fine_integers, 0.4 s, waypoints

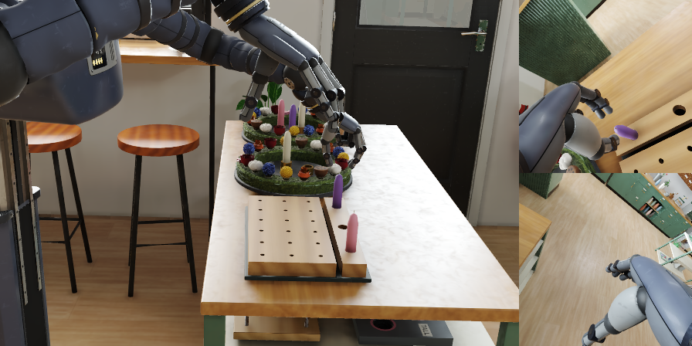R 500 -268 411, 0 0 -100, 100 0 0, 96, tips 15 -12 123, 21 106 124, 4 106 125, -13 107 122, -28 104 102. L 552 323 153, 0 0 -100, -98 -20 0, 34, tips 15 -22 124, 24 -71 125, 7 -71 125, -10 -40 66, -21 -39 60. Base. Camera 603 -1109 640, -15 93 -34, 98 18 3
50025,-26786,41050,-22214,-22215,4,9600,1496,-1206,12306,2111,10566,12423,396,10634,12532,-1253,10670,12162,-2814,10436,10222,55213,32299,15345,24331,-19825,11,3388,1512,-2223,12417,2407,-7088,12548,664,-7135,12535,-990,-4025,6621,-2147,-3862,5963,0,0,0

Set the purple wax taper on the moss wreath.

50034,-26783,41048,-22219,-22220,3,9600,1492,-1200,12307,2112,10562,12425,393,10631,12533,-1256,10666,12164,-2816,10434,10224,55069,32374,10302,24331,-19817,11,3444,1524,-2143,12418,2405,-7094,12546,661,-7140,12532,-997,-4035,6556,-2123,-3860,5972,-6,2,-3
